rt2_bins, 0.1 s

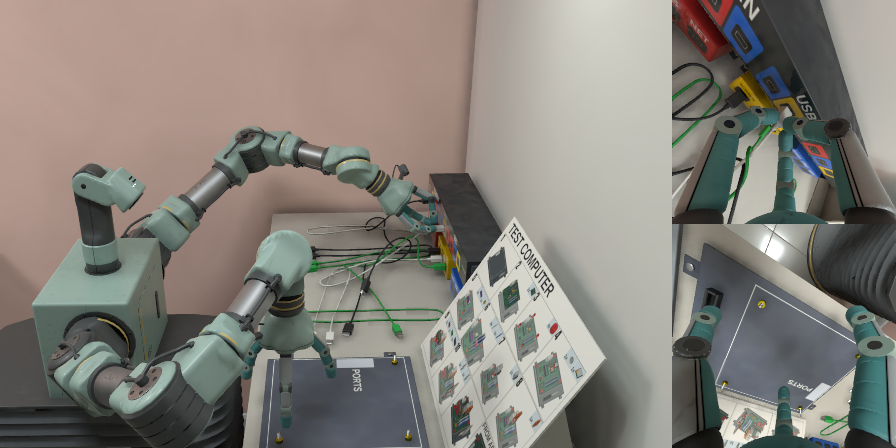R 389 -271 83, 0 0 -100, 0 100 0, 142, tips 0 -82 147, 71 41 147, -71 41 147. L 708 298 119, 79 -2 -61, 61 -1 79, 11, tips 0 7 141, 16 -6 145, -15 -6 145. Base. Camera 446 -1232 805, 2 91 -41, 100 -2 0

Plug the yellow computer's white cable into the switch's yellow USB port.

0 128 128 128 128 128 128 0 128 128 128 128 128 128 128 128 128 117 122 130 132 140 124 197 128 134 129 131 125 128 125 126 128 128 128 128
